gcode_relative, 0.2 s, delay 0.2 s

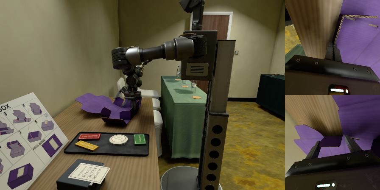R 601 -105 874, 64 13 -76, -76 2 -64, 78. L 443 56 883, -2 -10 -99, 100 0 -2, 3. Base. Camera 146 1204 1299, 19 -95 -26, -98 -20 1

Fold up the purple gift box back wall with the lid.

T1 G91 G1 X-12.5 Y-0.2 Z7.8 A-1.3 B6.7 C-2.1 S80.3
T2 G91 G1 X0.0 Y0.0 Z0.0 A0.0 B0.0 C0.0 S0.5
